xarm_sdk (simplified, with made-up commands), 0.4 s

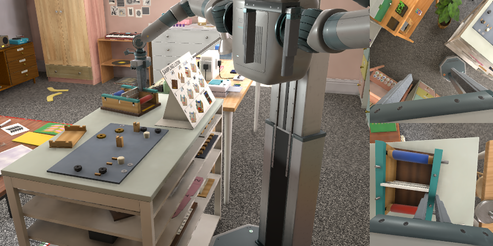R 250 -811 93, 0 0 -100, -84 -55 0, 21. L 384 418 496, 0 0 -100, 0 -100 0, 128. Base. Camera 923 1087 698, -41 -83 -38, -89 45 -2
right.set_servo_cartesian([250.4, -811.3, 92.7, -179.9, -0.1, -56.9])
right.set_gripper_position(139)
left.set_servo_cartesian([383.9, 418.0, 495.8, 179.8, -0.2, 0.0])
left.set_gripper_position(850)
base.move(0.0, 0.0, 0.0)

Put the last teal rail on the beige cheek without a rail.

right.set_servo_cartesian([249.7, -810.3, 89.9, -180.0, -0.1, -56.9])
right.set_gripper_position(0)
left.set_servo_cartesian([384.2, 418.0, 495.7, 179.7, -0.2, 0.0])
base.move(0.0, 0.2, 0.0)
